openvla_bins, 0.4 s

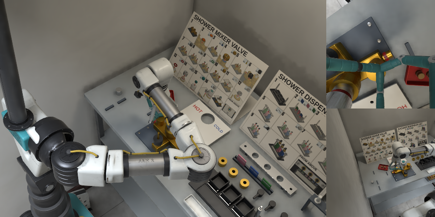R -22 45 1690, -4 61 79, 37 -73 58, 0, tips 0 -5 165, 4 1 166, -4 1 166. Camera 1417, 4 -61 -79

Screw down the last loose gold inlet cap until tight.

139 131 120 128 123 119 46 128 98 137 160 146 138 98 146 138
